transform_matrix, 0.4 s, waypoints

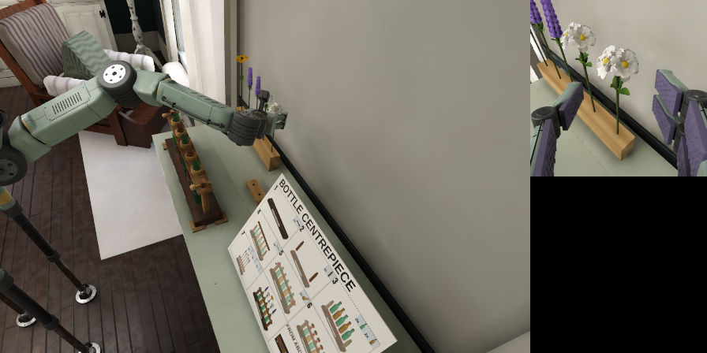R 960 -73 255, 64 65 -40, 71 -70 0, 68. Base. Camera 576 -786 781, 34 63 -70, 91 -41 6
matrix: 0.286 0.712 0.642 0.960 0.286 -0.702 0.652 -0.073 0.914 -0.003 -0.405 0.255; gripper: 0.068
base: 0.000 0.000 0.000

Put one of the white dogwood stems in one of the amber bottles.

matrix: 0.284 0.712 0.642 0.996 0.288 -0.702 0.651 -0.035 0.915 -0.001 -0.404 0.254
